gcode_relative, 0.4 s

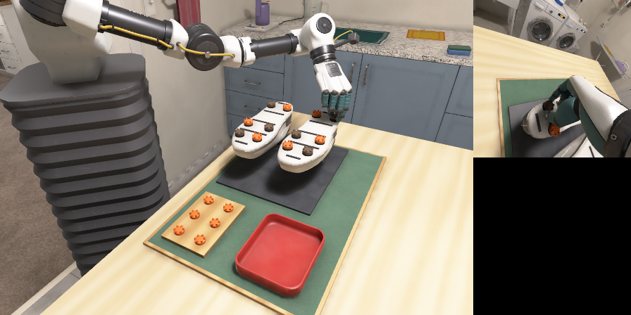R 636 -230 1016, 0 0 -100, 10 -99 0, 12, tips 15 28 125, 15 65 126, 6 44 74, -10 40 66, -21 39 59. Base. Camera 217 -991 1445, 15 82 -56, 98 -21 -4

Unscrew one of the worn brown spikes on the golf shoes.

G91 G1 X-0.2 Y-0.3 Z0.0 A0.2 B0.1 C31.8 S0.0
M100 (thumb) 1.0 14.2 -3.9
M100 (index) 1.7 -10.3 -3.3
M100 (middle) 0.1 0.0 -4.1
M100 (ring) 0.0 -0.1 -3.7
M100 (little) 0.5 0.0 -2.5
